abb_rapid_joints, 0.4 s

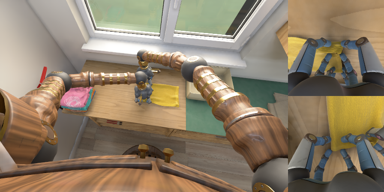R joints -8 68 -110 41 91 -69 -83, 702 90 862, -12 -10 -99, -70 71 1, 52, tips 0 -35 179, 36 0 179, 0 36 179, -35 -1 178. L joints 43 57 -114 100 51 -70 24, 563 77 861, 5 -10 -99, -70 70 -11, 52, tips 0 36 178, 35 0 179, 0 -36 178, -35 -1 179. Torso joints 548. Base. Camera 101 12 1774, 46 7 -88, 15 -99 0
T_ROB_R: MoveAbsJ [-8.0,68.0,-109.6,40.9,91.4,-69.4,-82.8], vmax, fine, tool0;
T_ROB_R: g_MoveTo 51.7;
T_ROB_R: Set_thumb [0.0,-35.4,179.1];
T_ROB_R: Set_index [35.9,0.3,179.0];
T_ROB_R: Set_middle [0.2,35.9,179.1];
T_ROB_R: Set_ring [-35.1,-0.6,177.9];
T_ROB_L: MoveAbsJ [43.0,56.7,-113.8,100.2,51.1,-69.9,24.3], vmax, fine, tool0;
T_ROB_L: g_MoveTo 51.7;
T_ROB_L: Set_thumb [0.0,35.6,177.9];
T_ROB_L: Set_index [35.0,0.0,179.0];
T_ROB_L: Set_middle [-0.3,-35.7,178.4];
T_ROB_L: Set_ring [-34.6,-0.5,178.6];
Set_torso [548.2];
Set_base [0.0,0.0,0.0];

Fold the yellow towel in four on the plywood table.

T_ROB_R: MoveAbsJ [-8.1,68.0,-109.7,40.7,91.4,-69.6,-82.9], vmax, fine, tool0;
T_ROB_R: g_MoveTo 51.6;
T_ROB_R: Set_thumb [0.0,-36.1,179.0];
T_ROB_R: Set_index [35.8,0.4,179.0];
T_ROB_R: Set_middle [0.0,36.3,179.2];
T_ROB_R: Set_ring [-36.6,0.7,180.0];
T_ROB_L: MoveAbsJ [43.0,56.6,-113.9,100.1,50.9,-69.7,24.3], vmax, fine, tool0;
T_ROB_L: g_MoveTo 34.6;
T_ROB_L: Set_thumb [0.0,28.9,175.8];
T_ROB_L: Set_index [24.8,0.0,175.2];
T_ROB_L: Set_middle [-0.3,-25.4,175.5];
T_ROB_L: Set_ring [-24.4,0.0,175.5];
Set_base [0.0,0.1,0.0];
